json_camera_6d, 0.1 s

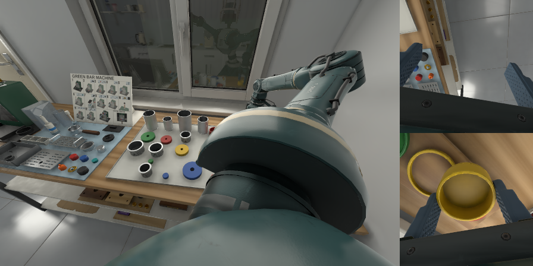R 282 -54 738, 0 77 64, -67 47 -57, 69. L -405 54 194, 0 76 64, -50 56 -66, 110. Base. Head -60 40. Camera 518, 0 -77 -64
{"right": {"position": [0.282, -0.054, 0.738], "rotation": [0.738, 0.433, -0.517, -0.675, 0.475, -0.565], "gripper": 0.069}, "left": {"position": [-0.405, 0.054, 0.194], "rotation": [0.865, 0.323, -0.383, -0.501, 0.558, -0.662], "gripper": 0.110}, "base": [0.000, 0.000, 0.000], "head": [-1.046, 0.699]}

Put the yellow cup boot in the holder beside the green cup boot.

{"right": {"position": [0.322, -0.061, 0.758], "rotation": [0.730, 0.442, -0.521, -0.684, 0.475, -0.554], "gripper": 0.058}, "left": {"position": [-0.405, 0.054, 0.194], "rotation": [0.865, 0.322, -0.384, -0.501, 0.557, -0.662], "gripper": 0.110}, "base": [0.000, 0.000, 0.000], "head": [-1.045, 0.699]}
